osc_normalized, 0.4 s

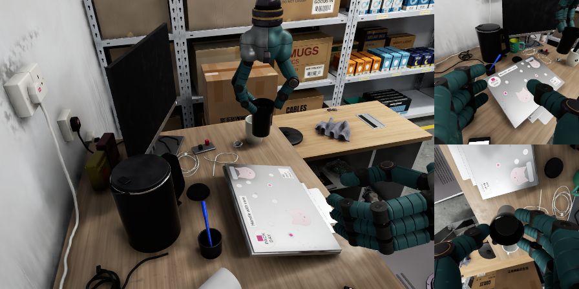R 674 -400 266, 1 0 -100, 95 -32 1, 72, tips 0 -51 231, 37 29 234, 0 50 234, -37 36 234. L 631 21 227, 72 -60 -35, -64 -77 0, 88, tips 0 60 231, 37 -56 234, 0 -56 234, -37 -57 234. Camera 987 419 682, -16 -82 -55, -98 22 -4

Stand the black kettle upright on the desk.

[-0.067, -0.154, -0.236, 0.012, 0.010, 0.455, 0.43, 0.000, 0.000, 0.000, 0.000, 0.000, 0.000, 0.000, 0.000, 0.000, 0.000, 0.000, 0.000, 0.000, -0.003, 0.000, 0.000, 0.000, 0.000, 0.13, 0.000, 0.000, 0.000, 0.000, 0.000, 0.000, 0.000, 0.000, 0.000, 0.000, 0.000, 0.000]
